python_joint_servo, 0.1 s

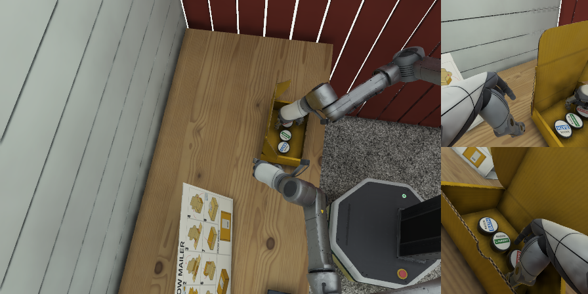R joints 16 43 -38 108 25 -57 31, 591 -261 18, 1 0 -100, 95 31 1, 47, tips 11 6 134, 16 92 136, 7 47 78, -11 44 69. L joints 60 37 -79 105 25 -49 98, 647 -43 157, -2 -44 -90, -99 15 -5, 36, tips 13 -14 134, 16 -85 135, 7 -47 79, -11 -43 70. Torso joints 781. Base. Camera 659 328 1388, 13 -31 -94, -98 -18 -7
right.servo_j([0.276, 0.758, -0.667, 1.883, 0.434, -1.001, 0.546])
right.gripper.move(0.047)
right.move_thumb(0.011, 0.006, 0.134)
right.move_index(0.016, 0.092, 0.136)
right.move_middle(0.007, 0.047, 0.078)
right.move_ring(-0.011, 0.044, 0.069)
left.servo_j([1.050, 0.653, -1.384, 1.825, 0.445, -0.861, 1.712])
left.gripper.move(0.036)
left.move_thumb(0.013, -0.014, 0.134)
left.move_index(0.016, -0.085, 0.135)
left.move_middle(0.007, -0.047, 0.079)
left.move_ring(-0.011, -0.043, 0.070)
torso.move(0.781)
base.move(0.000, 0.000, 0.000)

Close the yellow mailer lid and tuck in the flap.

right.servo_j([0.262, 0.747, -0.671, 1.858, 0.420, -0.976, 0.544])
right.gripper.move(0.032)
right.move_thumb(0.011, 0.011, 0.134)
right.move_index(0.016, 0.091, 0.136)
left.servo_j([1.051, 0.725, -1.371, 1.984, 0.371, -0.936, 1.760])
left.gripper.move(0.032)
left.move_thumb(0.014, -0.017, 0.134)
left.move_index(0.016, -0.083, 0.135)
left.move_middle(0.007, -0.047, 0.081)
left.move_ring(-0.011, -0.043, 0.072)
